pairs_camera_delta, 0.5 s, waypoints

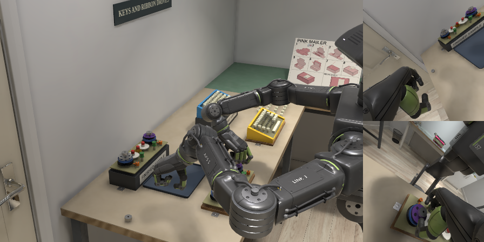R 210 162 1577, 0 92 40, 87 20 -45, 23, tips 16 20 107, 16 74 108, 6 43 74, -10 40 66, -21 39 60. L -34 201 1223, 0 91 42, 92 16 -36, 11, tips 17 -28 106, 18 -66 108, 6 -43 74, -10 -40 66, -21 -39 59. Base. Camera 1687, 0 -91 -41

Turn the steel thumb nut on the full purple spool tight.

R: position x=+1 y=-1 z=+3 rotation rx=+0.4 ry=-35.8 rz=-16.2 grip=+1 thumb thumb_x=+0 thumb_y=+0 thumb_z=+0 index index_x=+0 index_y=+0 index_z=+0 middle middle_x=+0 middle_y=+0 middle_z=+0 ring ring_x=+0 ring_y=+0 ring_z=+0 little little_x=-1 little_y=+0 little_z=-1 | L: position x=+0 y=+0 z=+0 grip=+1 thumb thumb_x=+0 thumb_y=+1 thumb_z=+0 index index_x=+0 index_y=+0 index_z=+0 middle middle_x=+0 middle_y=+0 middle_z=+0 ring ring_x=+0 ring_y=+0 ring_z=+0 little little_x=+1 little_y=+0 little_z=+0 | base forward=+0 left=+0 turn_left=+0.0
